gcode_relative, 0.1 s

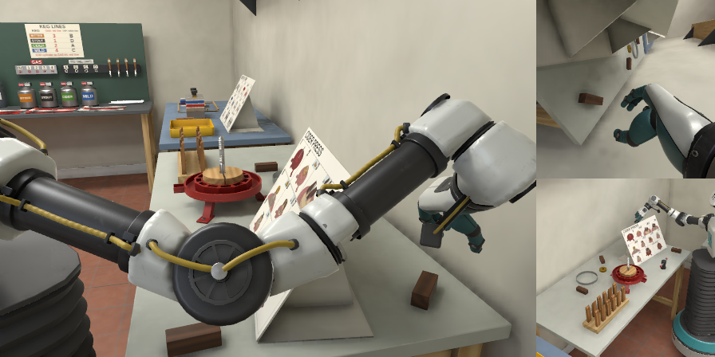R 572 -589 167, 56 -20 -81, 38 92 4, 46, tips 15 16 125, 24 77 126, 6 77 125, -10 40 66, -22 39 59. Base. Camera -31 -729 454, 70 63 -33, 67 -75 0

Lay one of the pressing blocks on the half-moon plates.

G91 G1 X-0.3 Y0.4 Z-8.8 A0.0 B0.0 C0.0 S46.3
